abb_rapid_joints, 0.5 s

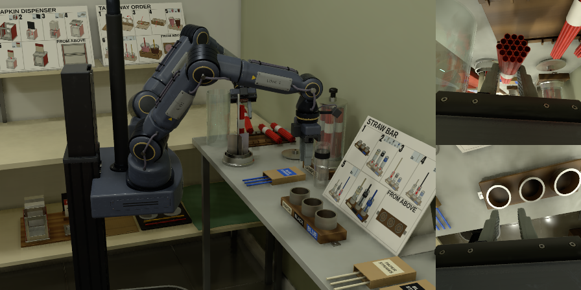R joints 18 29 12 74 -26 76 -4, 522 -358 180, 0 0 -100, 4 -100 0, 30. L joints 11 39 -32 76 35 86 39, 481 343 111, -1 -65 -76, 100 -6 4, 28. Torso joints 513. Base. Camera 14 -1926 799, 14 93 -33, 99 -15 0
T_ROB_R: MoveAbsJ [17.7,28.7,11.8,73.7,-26.4,76.4,-3.9], vmax, fine, tool0;
T_ROB_R: g_MoveTo 29.6;
T_ROB_L: MoveAbsJ [11.2,39.1,-32.1,75.6,35.2,86.5,38.6], vmax, fine, tool0;
T_ROB_L: g_MoveTo 28.4;
Set_torso [513.2];
Set_base [0.0,0.0,0.0];

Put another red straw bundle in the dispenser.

T_ROB_R: MoveAbsJ [17.7,28.7,11.8,73.8,-26.4,76.3,-3.9], vmax, fine, tool0;
T_ROB_L: MoveAbsJ [-5.7,33.0,-32.0,73.0,14.6,90.0,34.0], vmax, fine, tool0;
T_ROB_L: g_MoveTo 0.0;
